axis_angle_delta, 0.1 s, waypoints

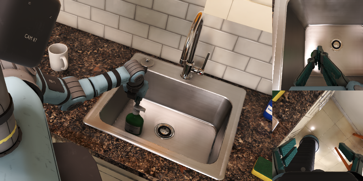R 552 -213 1126, 0 0 -100, 0 -100 0, 120. L 478 476 917, 28 27 -92, 71 -70 1, 0. Camera 72 -312 1789, 33 66 -68, 93 -36 10

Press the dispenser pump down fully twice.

right position: 0.1 0.1 0.0
left position: 0.1 0.1 -0.5; rotation: 0.00 0.80 0.60 0.7; gripper: 0.5
